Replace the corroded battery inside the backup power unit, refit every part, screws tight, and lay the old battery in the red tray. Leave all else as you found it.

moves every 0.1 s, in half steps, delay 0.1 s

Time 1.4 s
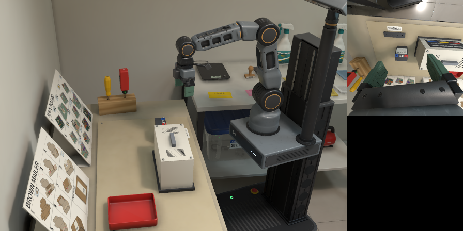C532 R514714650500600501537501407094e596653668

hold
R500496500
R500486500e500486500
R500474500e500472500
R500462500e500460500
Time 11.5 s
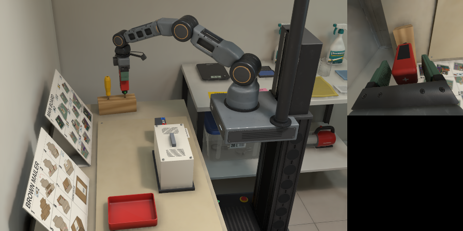C532 R443738725500600500522500402072e515660690

R500514500
R500504500500500500460
R500498500501500501460
R500500500500500500460
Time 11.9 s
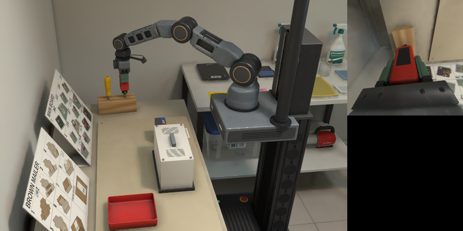C532 R443740724500600500522500402042e515660690

R499500501500500500490
R499500501500500500490
R500500500501500501490
hold
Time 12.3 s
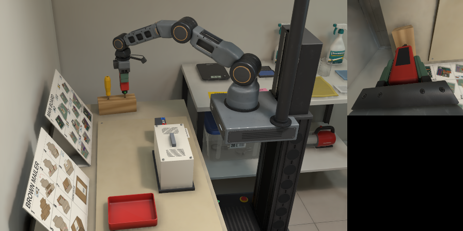C532 R443740725500600500522500402042e515661690

hold
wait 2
R499488501
R500472500
R500442500
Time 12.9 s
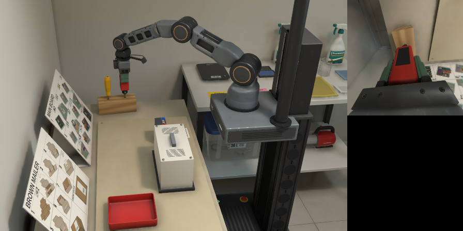C532 R443739725500600500522500402042e515659689

R501424499
R501422499
R503432494500498500500
R512450480499492499500
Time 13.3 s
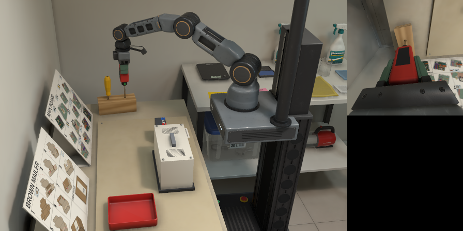C532 R443726724500600500522500402042e517655688

R525466462500486500500
R540476441500478500500
R555474424500472500500
R566480416500468500500
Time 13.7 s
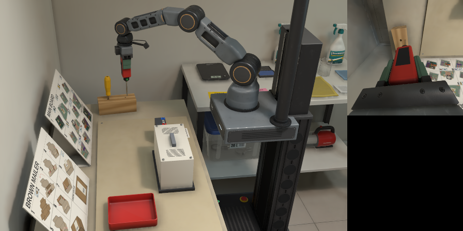C532 R448718717500600500531500405042e523644684

R576486415500466500500
R580492419500464497500
R583496419500464497500
R583498419499464499500
